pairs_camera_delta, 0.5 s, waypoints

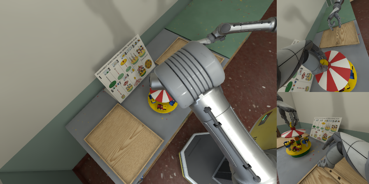R 366 -224 1006, -21 87 44, -96 -27 7, 29, tips 13 20 134, 17 81 136, 7 47 80, -11 43 71. L 150 -45 861, 16 47 87, -14 88 -45, 20, tips 15 -30 134, 25 -64 135, 7 -67 134, -11 -44 66. Base. Camera 1013, -13 -44 -89

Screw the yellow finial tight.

R: position x=-1 y=+1 z=+0 rotation rx=+0.0 ry=+0.1 rz=-0.1 grip=-1 thumb thumb_x=+0 thumb_y=+0 thumb_z=+0 middle middle_x=+0 middle_y=+0 middle_z=+0 ring ring_x=+0 ring_y=+0 ring_z=-1 | L: position x=-3 y=+1 z=+0 rotation rx=+6.7 ry=+22.0 rz=+43.3 grip=-15 thumb thumb_x=+2 thumb_y=-21 thumb_z=-6 index index_x=-1 index_y=+8 index_z=-2 middle middle_x=+0 middle_y=+7 middle_z=-3 ring ring_x=+0 ring_y=-1 ring_z=-5 | base forward=+0 left=+0 turn_left=-0.1
